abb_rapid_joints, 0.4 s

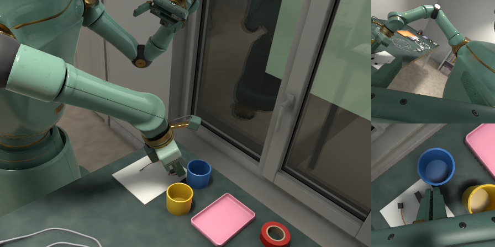R joints -38 136 36 102 -87 38 5, 628 -250 39, 36 23 -90, 53 -85 0, 3. L joints 56 17 2 114 -101 118 -54, 446 116 268, -27 -96 -7, -93 25 26, 110. Torso joints 147. Camera 730 -876 627, -13 81 -58, 97 21 8
T_ROB_R: MoveAbsJ [-38.2,136.5,36.2,102.3,-87.4,38.2,5.2], vmax, fine, tool0;
T_ROB_R: g_MoveTo 2.6;
T_ROB_L: MoveAbsJ [56.4,17.1,1.9,114.3,-101.4,118.0,-54.0], vmax, fine, tool0;
T_ROB_L: g_MoveTo 110.0;
Set_torso [146.6];

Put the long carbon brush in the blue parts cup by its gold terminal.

T_ROB_R: MoveAbsJ [-29.8,137.9,38.5,103.1,-86.2,49.3,9.5], vmax, fine, tool0;
T_ROB_R: g_MoveTo 4.6;
T_ROB_L: MoveAbsJ [56.5,17.1,1.8,114.2,-101.4,118.0,-54.1], vmax, fine, tool0;
